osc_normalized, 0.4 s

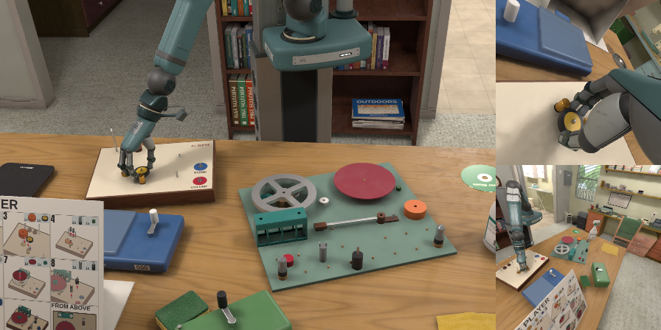R 397 -536 72, 0 0 -100, 52 -86 0, 34, tips 15 22 125, 24 70 125, 6 72 125. Base. Camera 1677 -440 924, -81 12 -57, 19 98 -6

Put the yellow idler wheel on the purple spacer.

[0.000, 0.000, 0.000, 0.000, 0.000, 0.000, 0.10, -0.001, -0.074, 0.007, 0.002, 0.047, 0.003, 0.001, 0.062, 0.008, 0.000, 0.000, 0.000]
